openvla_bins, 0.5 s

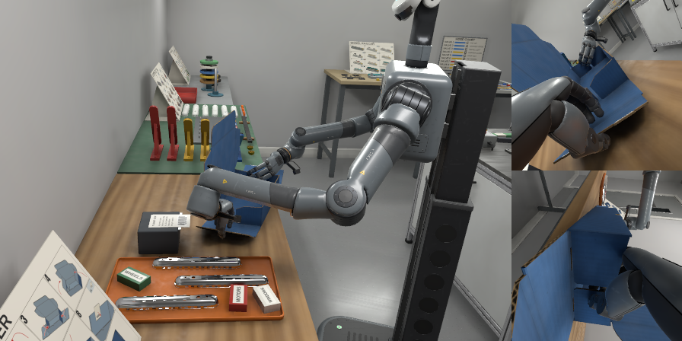R -8 32 1672, -88 46 13, -5 18 -98, 0, tips 17 41 122, 25 60 122, 6 56 125, -14 59 121. L -93 174 1305, 1 79 62, -22 60 -77, 27, tips 17 -25 124, 25 -68 124, 6 -68 124, -14 -68 121. Base. Camera 693, 5 -93 -37

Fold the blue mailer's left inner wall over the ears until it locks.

128 128 128 128 128 128 0 128 128 128 128 128 128 128 128 128 128 128 128 131 117 136 93 130 138 70 128 128 128 128 128 128 128 128 128 128 128 128 128 128 128
